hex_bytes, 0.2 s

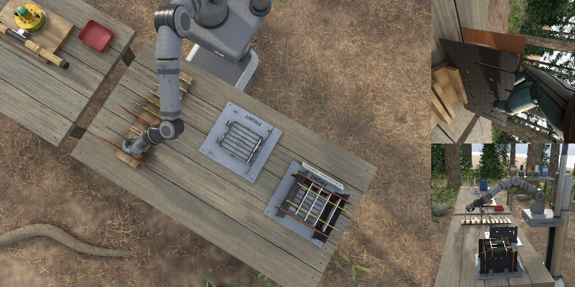R -308 1006 155, -66 64 39, -51 0 -86, 6, tips 13 29 105, 18 48 106, 3 49 105. Base. Camera 1919, 0 99 14, 100 0 0

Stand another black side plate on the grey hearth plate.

803806805800800800FED8018268018007C58038007CA802800800800
